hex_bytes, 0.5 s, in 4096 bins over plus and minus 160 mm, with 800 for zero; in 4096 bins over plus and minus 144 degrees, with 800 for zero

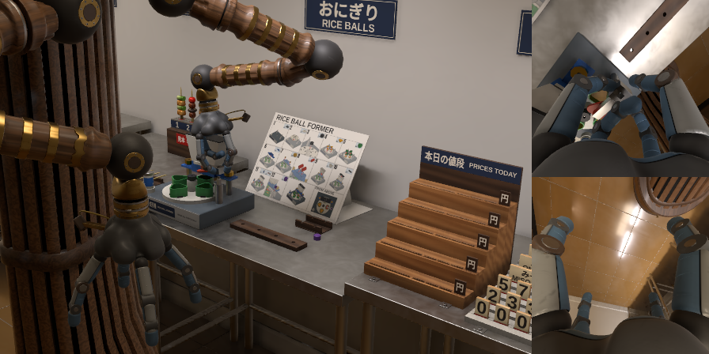R -229 642 1150, 0 100 0, 92 0 38, 195, tips 0 -110 179, 109 0 179, 0 109 179, -109 0 179. L -144 706 2135, 15 98 -15, 73 -21 -65, 0, tips 0 35 179, 23 0 176, 0 25 126, -23 0 176. Base. Camera 883, 0 33 95, 100 -1 0

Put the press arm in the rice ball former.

8037FD7FE8008008000008008008008008008008008008008008008008017F9818800800800FFF800800800800800800800800800800800800800800800
